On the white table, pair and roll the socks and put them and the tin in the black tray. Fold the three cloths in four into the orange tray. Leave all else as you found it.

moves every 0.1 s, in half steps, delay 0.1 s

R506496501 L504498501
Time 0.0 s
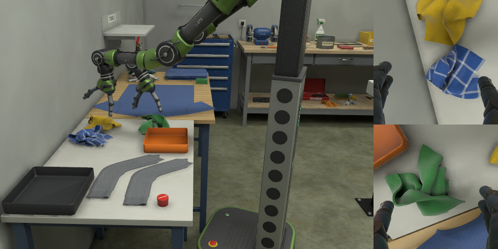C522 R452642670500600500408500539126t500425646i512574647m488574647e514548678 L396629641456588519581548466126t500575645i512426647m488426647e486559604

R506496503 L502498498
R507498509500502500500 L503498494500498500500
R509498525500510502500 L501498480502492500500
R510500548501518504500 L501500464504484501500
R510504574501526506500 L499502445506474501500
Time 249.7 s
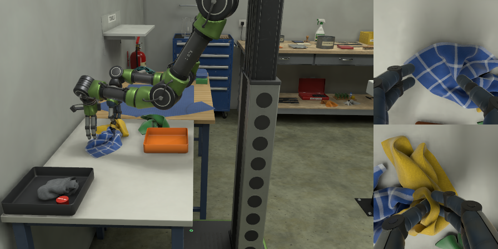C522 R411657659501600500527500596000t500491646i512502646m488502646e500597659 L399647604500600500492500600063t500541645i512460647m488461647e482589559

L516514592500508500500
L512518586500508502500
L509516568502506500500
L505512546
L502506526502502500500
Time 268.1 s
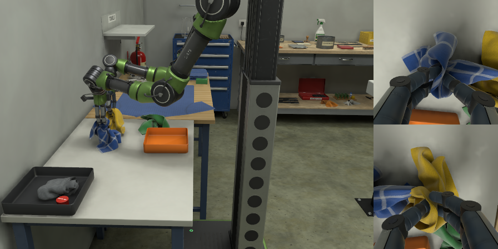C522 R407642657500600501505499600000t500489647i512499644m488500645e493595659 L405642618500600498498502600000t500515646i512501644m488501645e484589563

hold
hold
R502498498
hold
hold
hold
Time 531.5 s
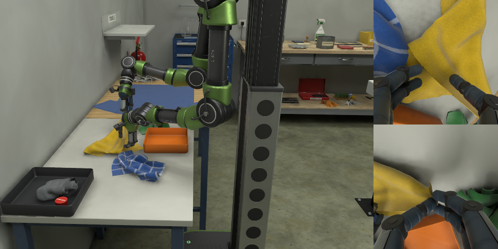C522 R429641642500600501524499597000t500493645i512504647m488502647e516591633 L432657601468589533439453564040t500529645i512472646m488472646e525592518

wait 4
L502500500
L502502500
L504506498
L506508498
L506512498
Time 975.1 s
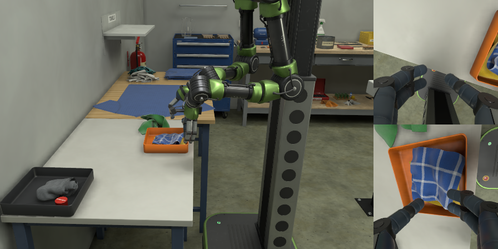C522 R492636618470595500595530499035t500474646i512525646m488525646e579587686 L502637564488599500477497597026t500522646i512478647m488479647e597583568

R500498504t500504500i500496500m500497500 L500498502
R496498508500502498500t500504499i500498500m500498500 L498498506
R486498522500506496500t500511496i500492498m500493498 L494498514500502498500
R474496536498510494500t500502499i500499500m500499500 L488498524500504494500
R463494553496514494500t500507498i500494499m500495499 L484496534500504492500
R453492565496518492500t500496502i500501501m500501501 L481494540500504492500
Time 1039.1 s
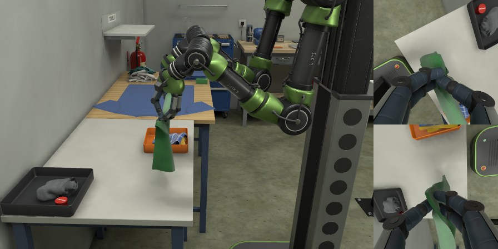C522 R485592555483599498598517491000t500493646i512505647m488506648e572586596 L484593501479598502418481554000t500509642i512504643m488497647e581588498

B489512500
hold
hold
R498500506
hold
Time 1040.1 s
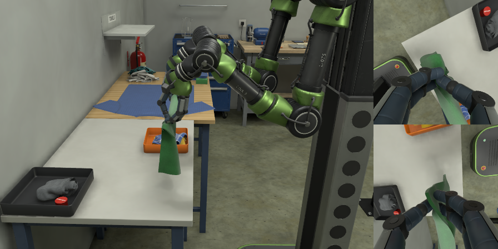C522 R489592551483599498598517491000t500493646i512505647m488506648e577586590 L488593497479598502418481554000t500509642i512504643m488497647e586588492

hold
hold
hold
hold
hold
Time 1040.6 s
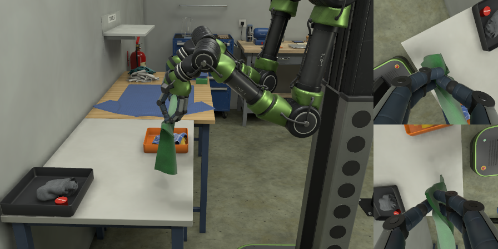C522 R489592551483599498598517491000t500493646i512505647m488506648e577586590 L488593498479598502418482554000t500509642i512504643m488497647e586588492

hold
hold
hold
hold
hold
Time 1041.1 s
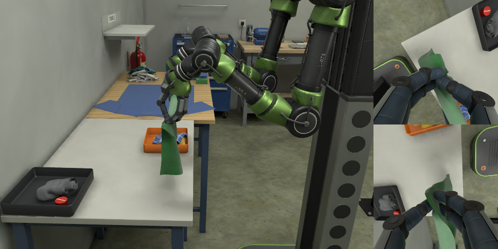C522 R489592552483599498598517491000t500493646i512505647m488506648e577586590 L488593498480598502418482554000t500509642i512504643m488497647e586588492

hold
hold
hold
hold
hold
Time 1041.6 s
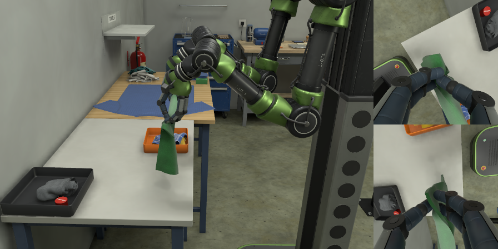C522 R489592551483599498598517491000t500493646i512505647m488506648e577586590 L488593498479598502418482554000t500509642i512504643m488497647e586588492

hold
hold
hold
hold
hold
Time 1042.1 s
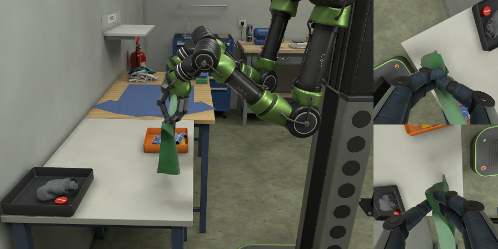C522 R489592551483599498598517491000t500493646i512505647m488506648e577586590 L488593498479598502418482554000t500509642i512504643m488497647e586588492

hold
hold
hold
hold
hold
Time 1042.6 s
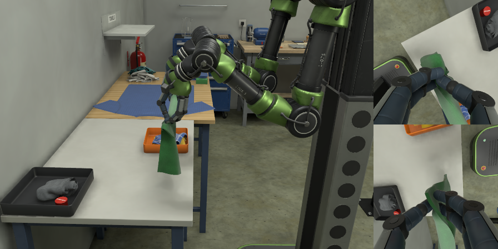C522 R489592551483599498598517491000t500493646i512505647m488506648e577586590 L488593498479598502418482554000t500509642i512504643m488497647e586588492

hold
hold
hold
hold
hold
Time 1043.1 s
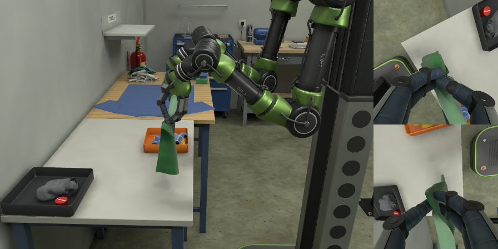C522 R489592551483599498598517491000t500493646i512505647m488506648e577586590 L488593498479598502418482554000t500509642i512504643m488497647e586588492

hold
hold
hold
hold
hold
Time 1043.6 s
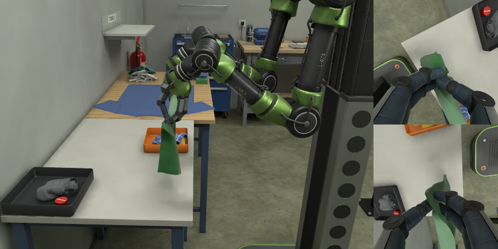C522 R489592551483599498598517491000t500493646i512505647m488506648e577586590 L488593498479598502418482554000t500509642i512504643m488497647e586588492

hold
hold
hold
R500498502 L500498502
R496498504 L496498504
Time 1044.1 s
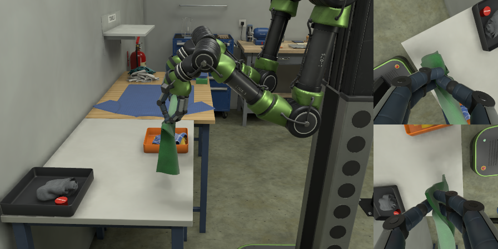C522 R489592551483599498598517491000t500493646i512505647m488506648e577586590 L488593498479598502418482554000t500509642i512504643m488497647e586588492

R486498510 L486498510
R474500516500500502500 L474498516500502502500
R460498525500502504500 L460498525500504502500
R450498531498502504500 L450498531498506502500
R443498537498502504500 L443498535498506502500
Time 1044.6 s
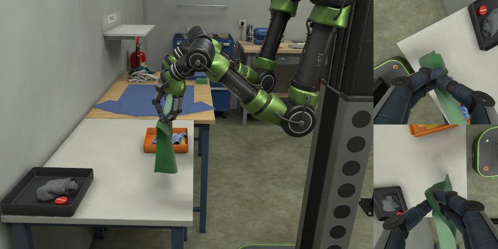C522 R483592554482598498598518491000t500493646i512505647m488506648e575585590 L483593501479598502419481555000t500509642i512504643m488497647e583588492

R439500539498502506500 L441498539500506504500
R439500539500502506500 L439498539500504504500
R439498537500502506500 L439496539500504504500
R439498537500502506500 L439496537500506504500
R439498537498502506500 L439498537
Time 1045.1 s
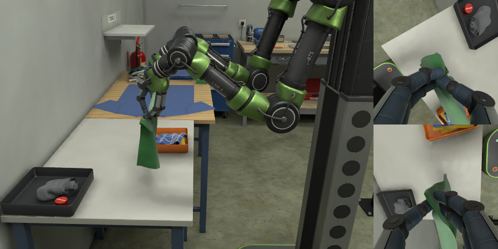C522 R470592562479598497597521489000t500493646i512505647m488506648e569583591 L469593508478597502421480559000t500509642i512504643m488497647e571585494

R441498537 L439500535500506502500
R441498535498504506500 L441500535
R443502533 L443502533500504502500
R444502531 L444502531
R444502529500502504500 L444504527500504502500
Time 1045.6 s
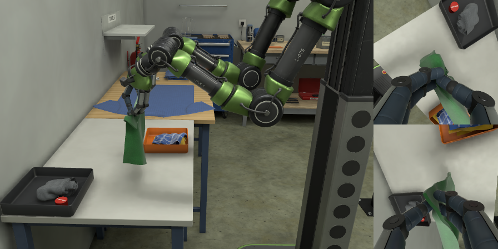C522 R456592569476597497596523487000t500493646i512505647m488506648e562581591 L456593516477597503424480561000t500509642i512504643m488497647e560581496

R444502527500502504500 L444504527
R446504527500504504500 L444506527
R446504527 L446506529500502502500
R450506527500502504500 L450508527
R458508525500502504500 L458510525500502500500
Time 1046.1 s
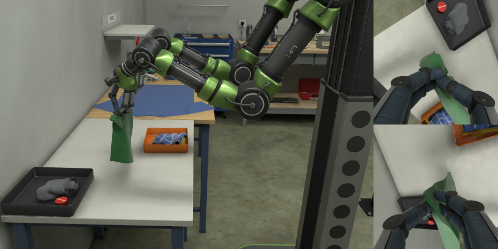C522 R444593575474597497596525485000t500493646i512505647m488506648e554577592 L443595522477597503425480563000t500509642i512504643m488497647e550577498

R474516518500502504500 L472516518
R488522512 L488524512500502498500
R504530508 L506532506
R516536504500500504500 L518536502500500498500
R526540502 L526540500500500496500
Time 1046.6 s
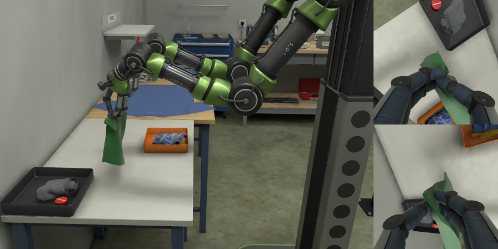C522 R439598578473596498595527484000t500493646i512505647m488506648e552576593 L439600525478597503425481564000t500509642i512504643m488497647e546574500

R534540499500500506500 L530538500
R540540499500498506500 L538540499
R544542499500498508500 L542540499500500498500
R548542499500498508500 L546540499
R550542499500498508500 L548540499498500498500
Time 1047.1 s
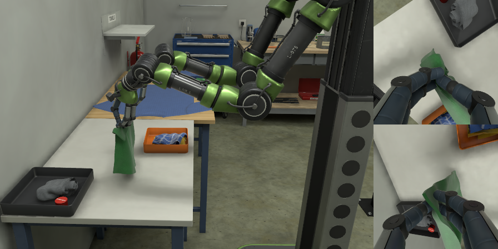C522 R447607578468595497594531485000t500493646i512505647m488505647e561581595 L446609525480598503425482564000t500509642i512504643m488497647e553578499

R552540499500498508500 L550540499
R552540499500496508500 L550540499500500496500
R552542499500496508500 L550540499
R552542499500496510500 L550540499
R552542499500498510500 L550540499500500498500
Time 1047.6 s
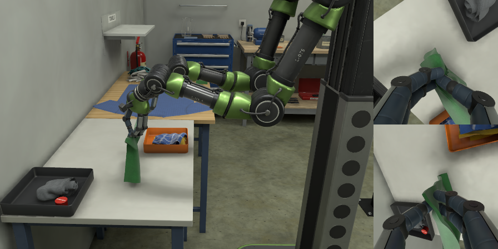C522 R457616578463593497592536487000t500493646i512505647m488505647e575586597 L456618525482598503425484564000t500509642i512504643m488497647e562582498

R552542499500498510500 L550540499
R552544501500498510500 L550540499
R552544499500496510500 L548540499500500498500
R552544499500496512500 L548540499
R552544499502498514500 L548542497500500496500
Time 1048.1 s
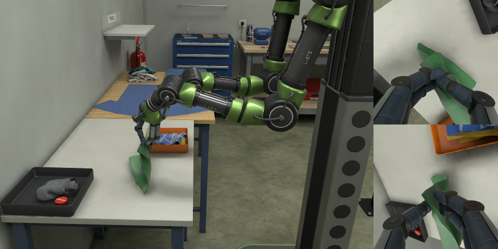C522 R468626578455589496589544490000t500493646i512505647m488505647e592589601 L467627525483598503424485564000t500509642i512504643m488497647e574586497

R552544499502498514500 L548542497
R552544499502498516500 L546540497
R552546499502498516500 L546540499498500498500
R552546499502498516500 L548540499
R552544499500498514500 L548542499
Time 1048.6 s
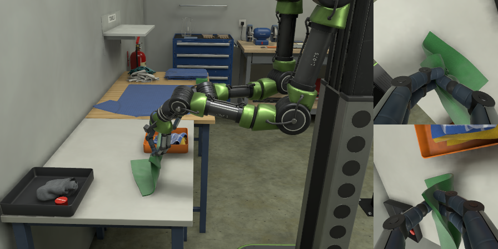C522 R478635578447585497584553491000t500493646i512505647m488505647e603589605 L476635524485599502424487564000t500509642i512504643m488497647e582588496

R552544499500498514500 L548540499500500498500
R552544499502498514500 L546540499
R550546499502498516500 L546538499500500498500
R548544497504498516500 L544538499500500496500
R546542499504498516500 L544538499
